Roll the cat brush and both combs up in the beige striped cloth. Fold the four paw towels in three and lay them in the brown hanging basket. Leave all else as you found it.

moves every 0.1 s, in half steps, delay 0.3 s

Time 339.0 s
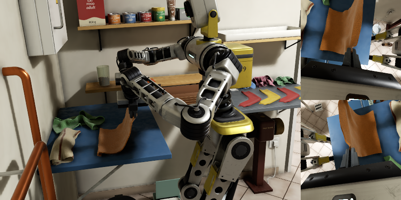C518 R471608580508585448401499484004e495575673 L478608532494585552599501511003e528584454

R542538506499498498500 L541538504e533500485
R542538506499496498500 L541538504502502499500
R537536505 L539536505
R523522503 L523524503
L507508501
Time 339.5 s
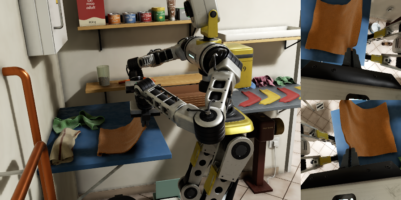C518 R483619582509584447402499482004e502578678 L489618533494584553600501509003e537585450

R500500500
R500500500
hold
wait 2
R507494501500498500500 L509494500500502500500
R517488503500496500500 L518488501500504500500
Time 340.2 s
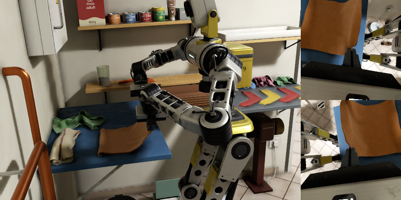C518 R487622582509584447402499481004e505580680 L493623534494584554600501509003e542586449

R521486504500496500500 L521484502499504498500
R521486504500496500500 L521484502499504498500
R519486505502494499500 L521486502499504498500
R519486503501494497500 L521486502499504498500
R519486503501494497500 L521486502499504498500
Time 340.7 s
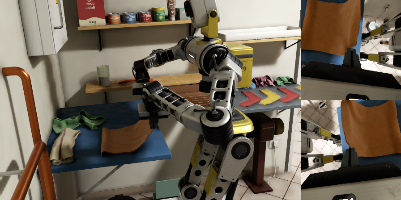C518 R490620583510584447402499479004e506579681 L497620534496584554600500506003e542585448

R519486503 L519488503500506500500
R512490503 L511492500500504500500
R504496500500498500500
R500500500
L500500500
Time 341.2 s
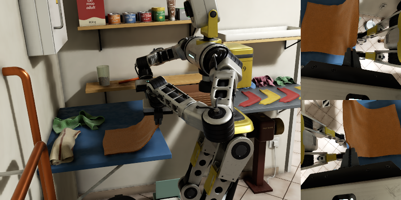C518 R495616584513584448403500476004e506577682 L502616535499584554600500502003e543583447

hold
hold
R501512502498504501500 L501514502501496502500
R503526503498508501500 L503526501503492501500
R504532505496510502500 L504532500503490501500
R504530505496510500500 L502530499503492501500
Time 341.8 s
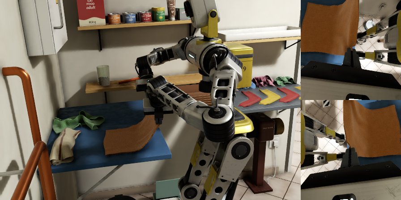C518 R495617584513584447403500476004e507577682 L502617535498584554600500503003e544583447

R497526503498510495500 L496526500505494496500
R492522501498508490500 L490524498505494491500
R487522501497506488500 L488522499506494489500
R489520500498508486500 L488520499505494487500
R487518501499512478500e490500493 L484516498505492481500
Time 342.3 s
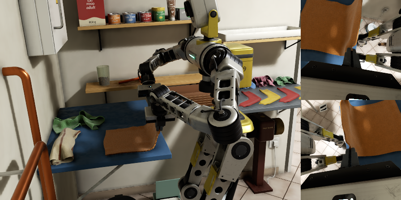C518 R496624585510582444401502484004e511578685 L502624535496582557600498510003e547584446

R485514500501514473500e487504490 L481514495504488474500
R479512498503516472500 L479514496503486472500
R481512497503518472500 L479514498503486472500
R482512499503518472500 L479512498504486474500
R484512498503518472500 L479512496503486472500
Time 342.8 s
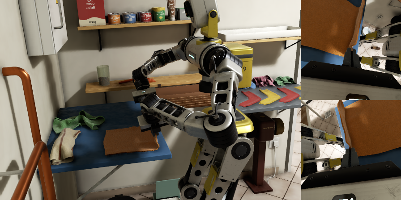C518 R492629585520579442402520494004e510580683 L498629534506579561596480518003e545588448

R481514497507518471500 L481512495498486470500
R481514497511516471500 L481512497495486469500
R479514498515514469500 L479514498493484468500
R479512498515514469500 L479514498493484468500
R481512497515514469500 L481512497493486468500
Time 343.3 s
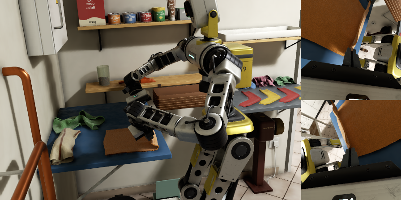C518 R487633584531575442411545511004e506584679 L492633534518575563585455529003e539592452

R481512497514514472500 L481512495491486469500
R481512497514512476500 L481512497491490474500
R481512497515508480500 L482512499490492478500
R484510498516506482500 L484510498488494479500
R484510498516506482500 L484510498488494479500
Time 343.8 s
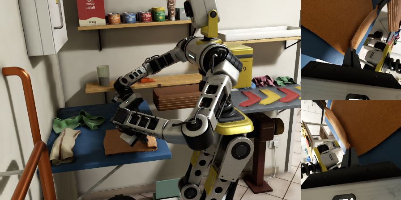C518 R481636583545572447430565530004e499587670 L486636533533572561562435544003e529595460

R484510498516506482500 L484510498489494481500
R486508498515506485500 L486508498490496483500
R490504498509504490500 L492504497493498488500
L497502499
hold
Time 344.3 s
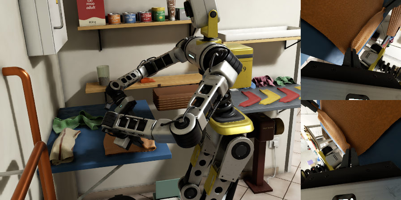C518 R477639583554571454443570542004e494588664 L483639533543571556547430553003e522595465

hold
hold
R494502501 L493500499
R485502500 L486500498500498500500
R479500498 L481500497
R479500498500498500500e487492486 L481502497
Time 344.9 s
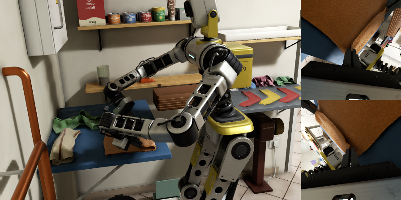C518 R476639583555571455445571544004e492589661 L482639532545571555545429555003e520595467

R481500497 L481502497
R482500499 L483500497
L490500498
R496500500
hold
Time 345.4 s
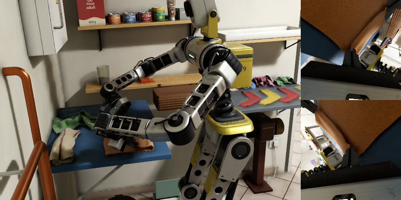C518 R471640582556570456445571544004e489588658 L477640532544571555544429555003e517595469

hold
R500498500500500500510 L500498500500500500506
R502494499500500500515 L500494500500500500515
R502492499 L501492502
R502494499500500500509 L501494502500500500510
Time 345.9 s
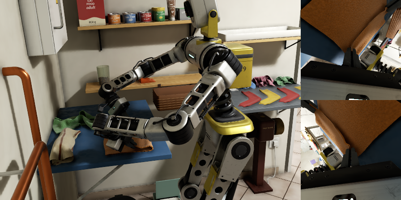C518 R470639582555570456445571544014e489588657 L476639531544571555544429555003e516595470

R501494497 L501494502
R499494498 L500494500
R493494505 L495496493
R486496513 L489498485
R482498514 L486498482
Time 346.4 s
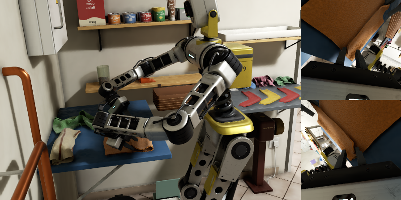C518 R471638582555571456445571544028e489587658 L476638532544571555544429555028e516594469

R482500514 L486498482
R482500514 L486498482
R482498514 L486498482
R482498514 L486498482
R481496513503500501500 L486496482498500501500
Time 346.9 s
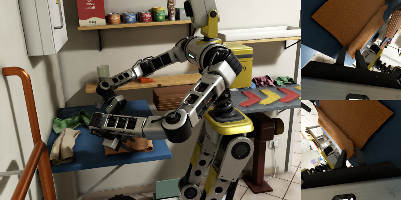C518 R467637585555570456445571544028e489586658 L473637528544571555544429555028e515593469

R482482508509500509500 L485482487491498509500e493478488
R482468504515500520500 L483468492480498515500
R482460504518500525500 L483458492476500519500
R481462502519500524506 L481462495476500519506
R474480496519498524500 L474480501476500519500
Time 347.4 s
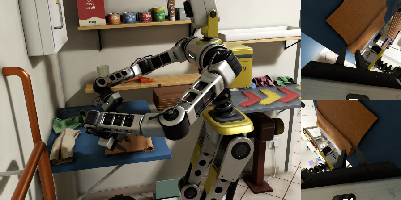C518 R461633588550577460440564548028e487583658 L469633523540577550548436560028e513588468

R468498488520498526506 L467500506474500520512
R464508483521500528500 L465508509472498521500
R464508483521500528507 L463508510472498521506
R465508485521498528500e480478469 L463508510472500521500
R465508485523498527506 L463508510473500523507
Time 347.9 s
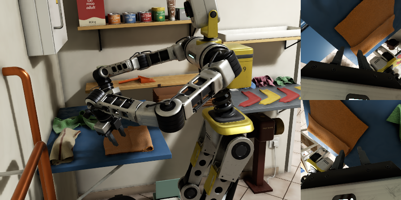C518 R455629587532591475428541556040e484577657 L462629523525591532556459572040e510583468

R465506485523500527500 L465506509473500523500
R468506486520500526500 L468506507476500519500
R479504492512500517500 L478502505486500513500
hold
L500500500498500501500
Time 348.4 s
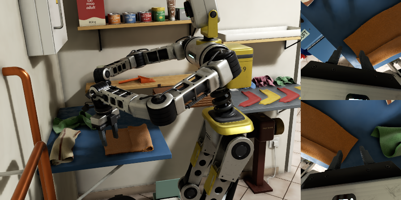C518 R445631582508600495421509561053e479572648 L452631526506600507561491579053e504580474

hold
R500502500 L500504500
R500516500 L500516500500498500500
R500530500 L498530501
R502536499500502500500 L499536503
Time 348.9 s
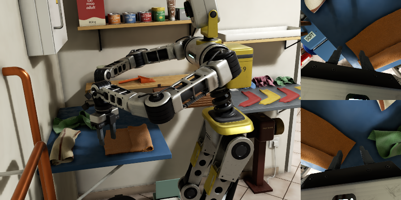C518 R443631582503600498421503561053e478572645 L451631526502600502561497579053e503580476

R501536497 L498536501500498500500
R499534498500502500500 L498534501
R500534500 L498534501
R500526500 L498524501
R502516499 L500516500
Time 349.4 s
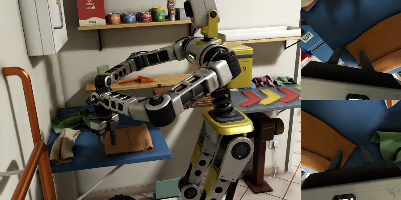C518 R444639581503600498421504562053e479575644 L450639527502600502560497580053e503583477

R500510500 L501510502
R500508500500500500493 L501510502500500500493
R501506497 L501506502
R505504496500500500494 L504504505502500499488
R507504495 L504506505
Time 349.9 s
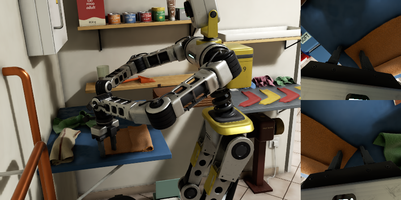C518 R444644581503600498422504562053e479578643 L450644527502600502560497580053e504585478

R505504498499500498492 L504504505501500497493
R507504497 L507504506
R505504498499500498494 L506504504500500500493
R507504497 L507504506500500500500
R505504498499500498493 L504506505501498497494
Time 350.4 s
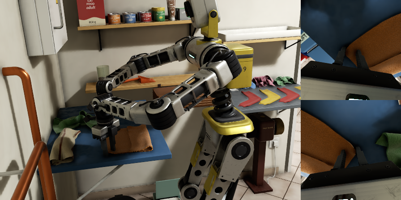C518 R445644580504600497422505562032e479578643 L451644528503600504560495580033e504586479

R507504497 L505504507
R507504497498502496494 L504504505503500497493
R507504495 L507504506
R507504497498500496493 L506504504503500497494
R508502494495498493493 L507504506507500495494
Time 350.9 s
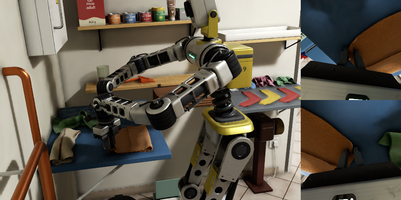C518 R446644579505600496422506562014e479579643 L452644530504600505559494580013e504586479

R507502497494500492500 L505502507508500494500
R505502498 L504502505505500496500
R504502498498500496500
hold
R500502500
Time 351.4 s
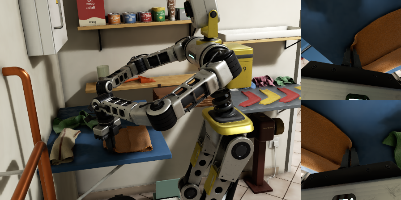C518 R448644578510599492422512562005e480580643 L453644532507599510559488580006e504587479

hold
hold
R503492501492496512500 L504492498505506511500
R506482499486490524500e513490549 L506482499509512525500e526494456
R509474500482490528500e518490555 L507474501511514530500
R506472499481488526500e520490555 L508472503513516529500
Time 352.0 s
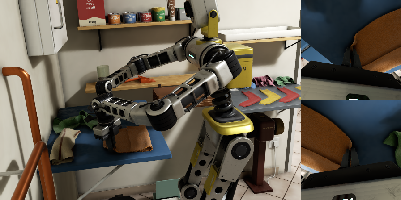C518 R448644578507599490421512560005e480580645 L453644532505599511561488578006e505587477

R509474500478482519500 L510474502515520524500
R513474501477476512500 L514476502519524518500
R514476502478474510500 L516476502522524514500
R514476502478474510500 L516476502522524514500
R516476502476474510500 L516476502520526515500
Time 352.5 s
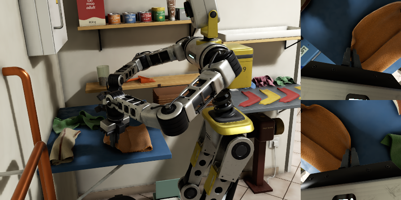C518 R450637578491596473413505549005e485578657 L456637532485596523574495567005e512586467

R518476501478474510500 L517476503520526515500
R521480502484470507500 L521480504516528511500
R523486503487468506500 L525486502510530507500
R523490503491466504500 L526490504507532506500
R526490504491466504500 L526490504508534508500
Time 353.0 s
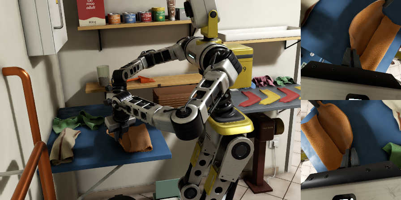C518 R456630578493587451402504521005e493577669 L461630533481587546589496544005e524586457

R526490504491466504500 L525490502508534508500
R526490504492466506500 L528490503506532508500
R523498503496470515500 L528498503500528515500
R525506502500476524500 L526506504495522524500
R526510504500480530500 L525510502493520529500
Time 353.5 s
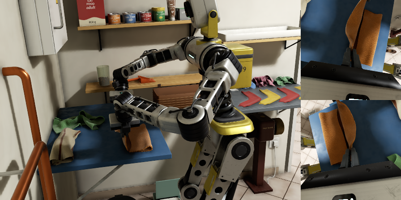C518 R462628579504582444400501493005e495578672 L467628534490583556598500518005e527585455

R524510505499480533500 L525510502491520530500
R523508503498480531500 L523508503491520530500
R523508503500480530500e516492517 L521508504491520530500
R521512504502482530500 L521512504491518530500
R519514503503484531500 L519514503489516529500
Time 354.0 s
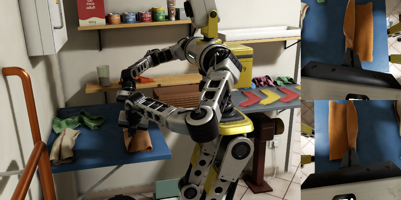C518 R469630580495582443408474470005e501578677 L475630534481582554596526495005e534585451

R518516501505486531500 L518514501488514527500
R516514502505486531500 L516514502488514527500
R516514502505486531500 L517514503489516529500
R516512502505486531500 L516514502487514530500
R512510501504488529500 L512512501488510527500
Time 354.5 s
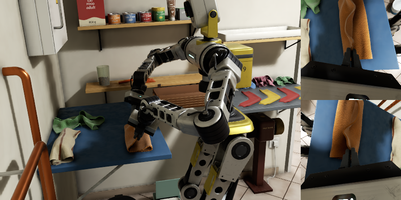C518 R474633581482581444423453457005e504578680 L480633535468581550586547479005e539585449

R507510501502492525500 L507510501490508522500
R505510502503494523500 L504508500492508521500
R507508501503494523500 L506508499490506522500
R506508499504494524500 L507508501490506522500
R504508500503494523500 L505508502492506521500
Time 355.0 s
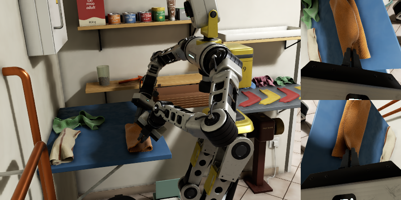C518 R477636581467576444443437448005e508581682 L483636536454576546569563464005e544587448

R503504501502496514500 L503504501495504513500
L502502499
hold
hold
R497498499502500499505 L498498501499500498504
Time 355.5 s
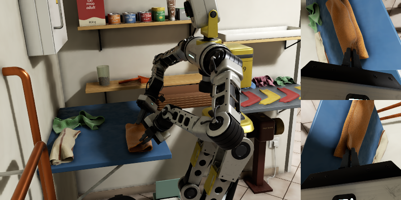C518 R478637581457571444457429444005e511584682 L484637536444571543556571457005e548590449

R497496499504500498514 L498496501498500496513
R499494498503500497500 L498494501497500497500
R501494497503500497509 L498492501497500497510
R499494498503500497500 L498494501497500497500
R500494500505500496500 L500494500498500495500
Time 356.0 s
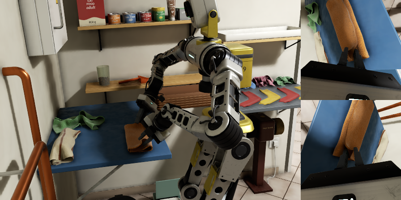C518 R478637581458572445456431443019e511584682 L484637536445572542557569456018e547590449

R504492509507500495500 L506494493495500493500
R510494517510500493500 L513492485493500490500
R512494523512500493500 L518494481491500489500
R512494523511500491500 L517494479491500489500e496478491
R513494525511500491500 L517494479491500489500e497476488
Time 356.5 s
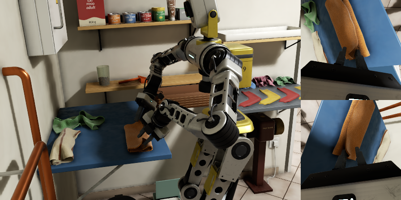C518 R478635582461576448453435440028e509583681 L485635535449576539560565453028e545589449

R510494524511502491500 L518492481493498488500
R506484515511512486500 L512484488495488483500
R501474508511522480500 L503474492495476478500
R498470505510528478500 L500470496494472476500
R498470505510530478500 L500470496494470476500
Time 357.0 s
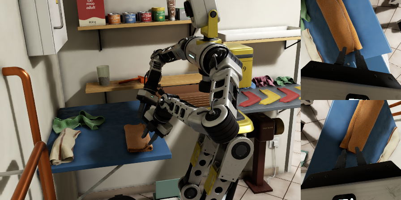C518 R482633589467584458447446434028e509578683 L489633530457584532568554450028e544584447

R500470504510530478500 L500470496497470477500
R499472503511530480503 L501472497497470477503
R497484499506532484500 L497484499499466483500
R495496498501536487503 L495496502503464488506
R495502498498536490500 L495502502505464491500
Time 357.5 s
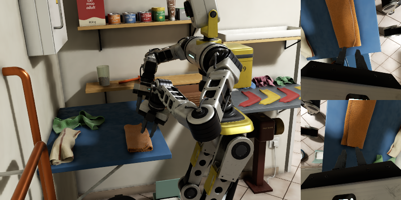C518 R481625590476593474422465448028e500577677 L490625528470593519589535469028e534584451

R497504497496536491503 L495504502505464491507
R495504498496536491500e491502484 L495504502505462491500
R495504498498536490503 L495504502505462491503
R495502498498536490500 L496504500505462491500
R496502495498538490503 L496502502505464491503
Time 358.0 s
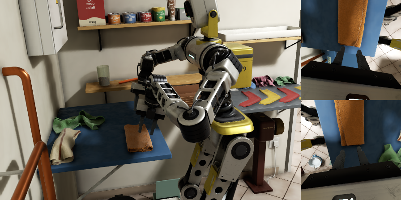C518 R480624590479596481406475477037e496578672 L488624529475596512597525502037e527586455

R495502498498538490500 L495502502505464491500
R497504497498536490503 L495504502506464493503
R495504498499536492500 L495504502506462493500
R496502495499536492503 L495502502505462491503
R496502495498536490500 L495502502505464491500
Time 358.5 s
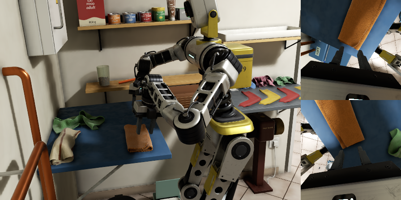C518 R479625589483597486402484511046e493580668 L487625529479597509592516537046e524589459

R497504497496536491503 L496502502505464491503
R495504498496536491500 L497504503505464491500
R495502498498536490503 L495504504505464491503
R496502495498536490500 L495502502505462491500e488490503
R496502495498538490503 L496502502505462491503
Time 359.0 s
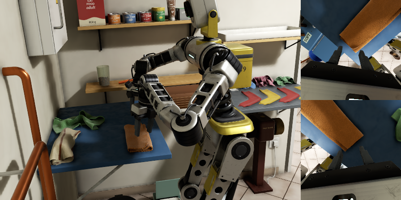C518 R478626588487598489410493544052e492582665 L486626530484598507574507567052e523592462

R496502495498538490500 L496502502505464491500e491494504
R497504497498536490503 L495502504505464491503
R497504497498536490500 L495502504505462491500e494500507
R496502495499536492503 L495502504505462491503e492490501
R496502495499536492500 L495502502505464491500
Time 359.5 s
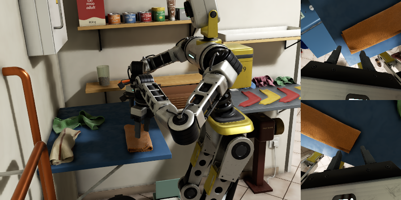C518 R477627587493599490433503574061e491585662 L484626531490599508544497590061e520592464

R496502495496536491503 L495504502505464491503
R496502495496536491500 L495504504505464491500
R496502495498536490503 L495502504505462491503
R496502495498536490500 L495502504505462491500
R496502495499534492500 L495502504504466494500
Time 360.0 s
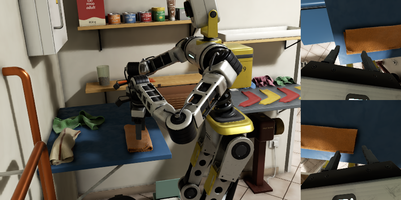C518 R476627586498599489459509591067e491587661 L483627532495599509513491599067e519592465

R497502497498522495500e500498500 L499502503503480497500
L500500500
L500500500500498500500
hold
L500500500
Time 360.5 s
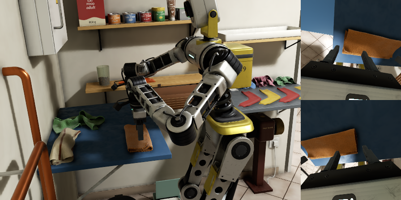C518 R474627585502599488486513598070e491589660 L482628533498599512486488598070e519594467

R501502502 L500502500
R502514499 L500514500500502500500
R502528499 L499526498
R499534498 L497532499
R497532499 L498534501
R499532498 L500534500
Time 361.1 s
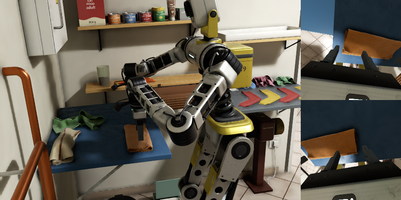C518 R475629585502599488486513598070e491589660 L482629533498599512486488598070e519595467

R499532498 L499532498
R500532500500502500500 L499532498
R500532500 L498530501
R500522500 L498522501
R500514500 L500514500
